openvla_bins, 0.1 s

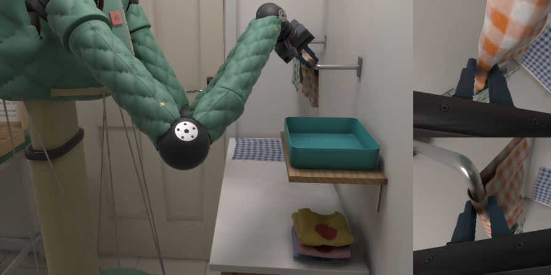R 333 -242 1282, 70 47 55, -69 65 32, 18. L 353 -308 1459, 70 47 55, -69 65 32, 18. Base. Camera 1477, -2 -94 -34

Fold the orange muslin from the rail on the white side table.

127 128 128 128 128 128 37 127 127 128 128 128 128 37 128 128 128
